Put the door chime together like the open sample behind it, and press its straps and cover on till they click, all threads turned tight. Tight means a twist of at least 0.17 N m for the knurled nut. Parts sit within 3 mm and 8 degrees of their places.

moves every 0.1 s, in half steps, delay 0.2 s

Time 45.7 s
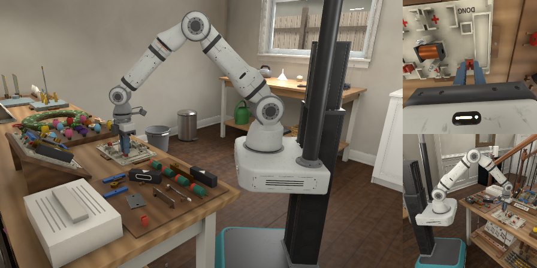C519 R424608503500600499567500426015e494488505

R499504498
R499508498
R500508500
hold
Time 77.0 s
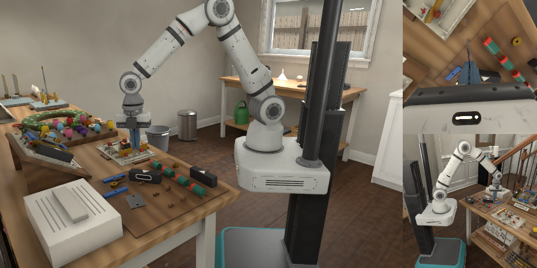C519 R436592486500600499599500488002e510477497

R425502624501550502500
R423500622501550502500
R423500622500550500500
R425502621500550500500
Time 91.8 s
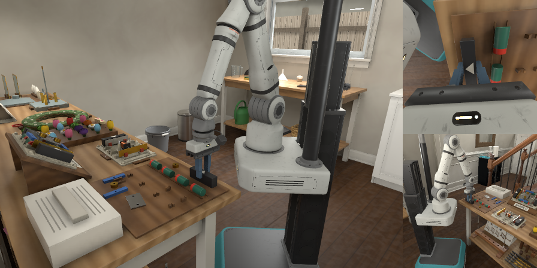C519 R502608456500600500427500431025e535468484

R500496500
R500484500
R495468504500498500500
R481452514500488500500
R460448530500474500500
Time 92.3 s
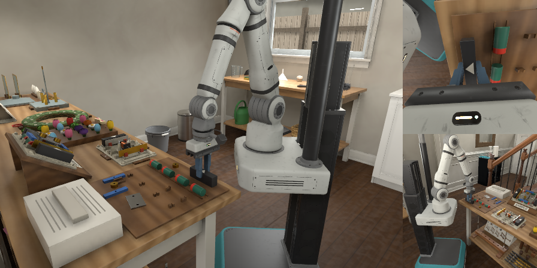C519 R502606456500600500427500431025e538466487

R430464550500454500500
R406484566501438502500
R394496573501430502500
R393500578501428502500
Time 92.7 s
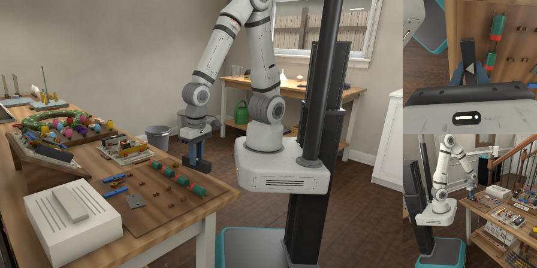C519 R492598464500600499446499416025e538465493

R391502579501428502500
R389502580501426502500
R388500579501426502500
R390500577501426502500
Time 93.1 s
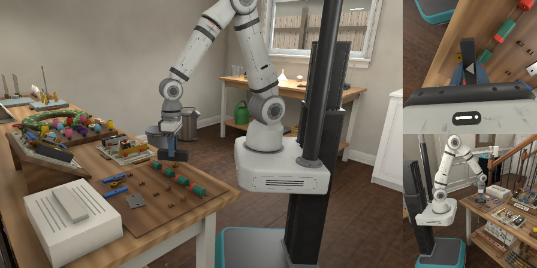C519 R470598480500600499495499400025e525469498

R391502576501428502500
R396504572501432502500
R415516561501444502500
R437530544501458502500
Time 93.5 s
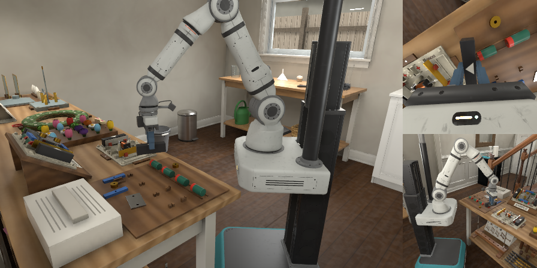C519 R447597495500600499545499411025e511475503

R464536523501476502500
R484534509500490500500
R496522501500496500500
hold
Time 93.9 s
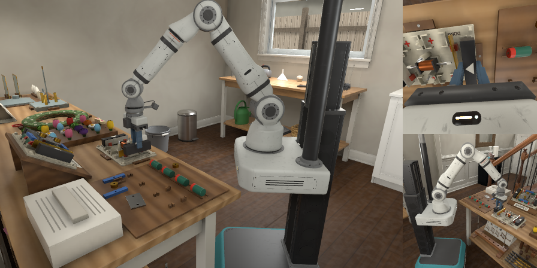C519 R436603503500600499566500425025e502481506

hold
hold
hold
R500502500508500506500
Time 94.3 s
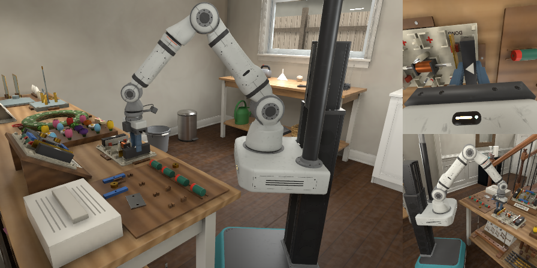C519 R435605503500600499567500426025e502482506

R501504502516500510500
R503506500514500507500
R500506500
R500504497
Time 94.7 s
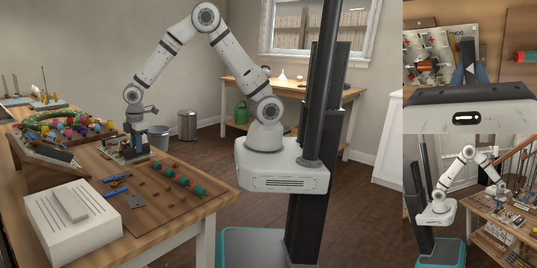C519 R436606503496600507567508426025e503481503

R500502494
R500502497492500497500
R498504501483500493500
R498508504486500493500
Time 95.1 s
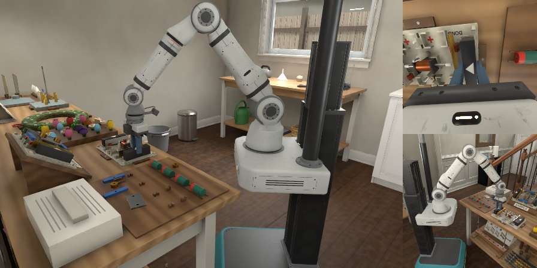C519 R436607503497600505567506426025e502482504

R500508503
R501506502
hold
hold
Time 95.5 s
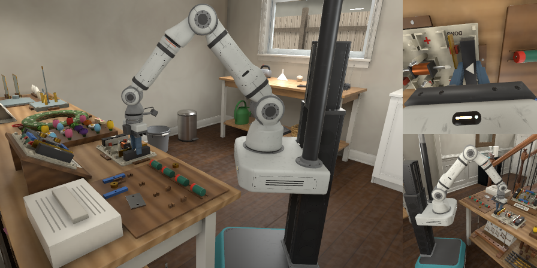C519 R435608503499600499567500426025e500483505

hold
R500500500500500500510
R500500500500500500506
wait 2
R500492500
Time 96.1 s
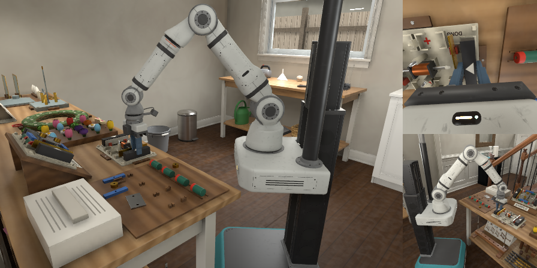C519 R435608503499600499567500426035e500483506

R500476500
R503462497500506500500
R509454492500518500500
R521460479500540500504
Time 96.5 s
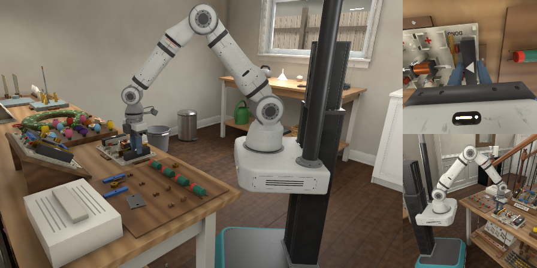C519 R435605503499600499567500426031e502481505

R535478464500570500500
R547494454499592498500
R550500451499600498500
R552500450500602500500
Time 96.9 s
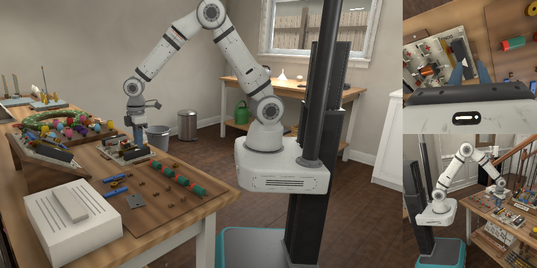C519 R441599498499600500535500407035e509476503

R550498448500604500500
R549500450499600498500
R547504454499596498500
R538514464500576500500
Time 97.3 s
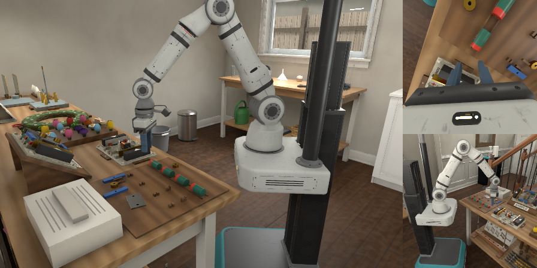C519 R453599486500600500456499410035e515473498

R523524480500544500500
R509526492499518498500
R502514499499506498500
hold
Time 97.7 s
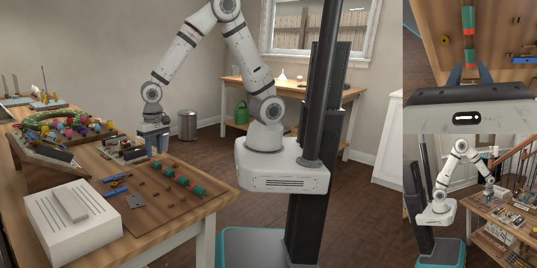C519 R458603481500600500427500432035e516473496

R500498500
hold
R500504500
R500512500
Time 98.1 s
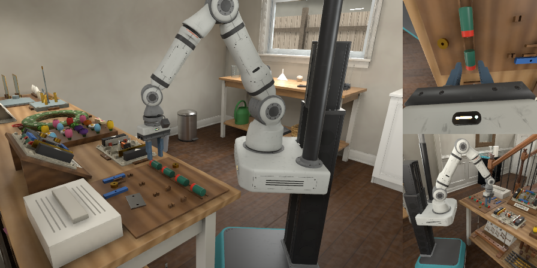C519 R458603481500600499426500433035e516473496

R499522498
R499530498
R500530500
R501526502
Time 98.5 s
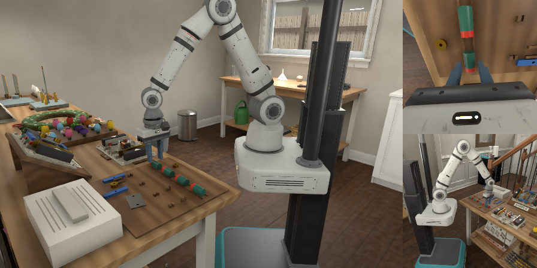C519 R458608481500600499426500433035e513475495

R500518500501500502465
R500508500
R502502499500500500500
hold
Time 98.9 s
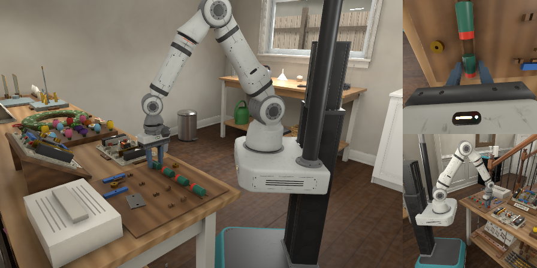C519 R458612481500600500426500433030e510477494

hold
hold
R500490500
R500476500
R500452503
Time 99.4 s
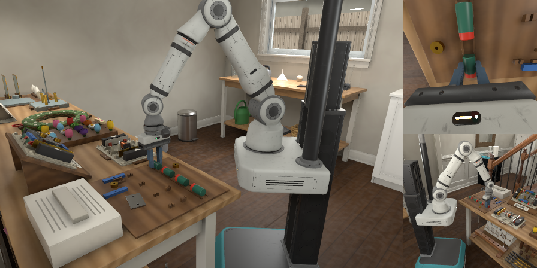C519 R458611481500600500426500433024e510477494

R495426507
R486424523
R470446550
R452474579
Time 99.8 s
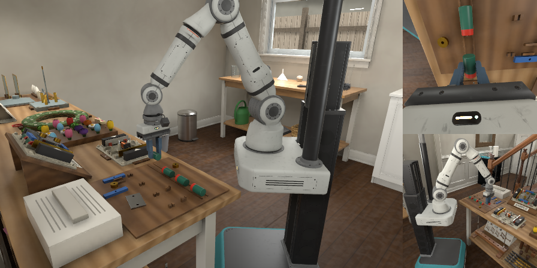C519 R457598483499600500426499433024e518472497

R438490602
R431498613
R428500615
R428500615
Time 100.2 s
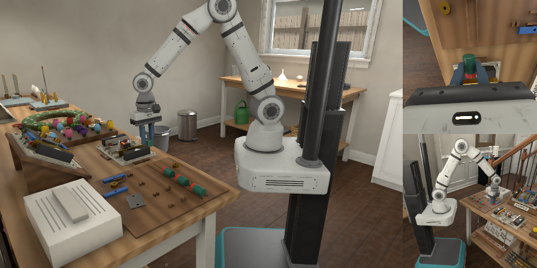C519 R445595502500600499426499433024e513474505

R430500614
R434504610
R438508602
R449522579
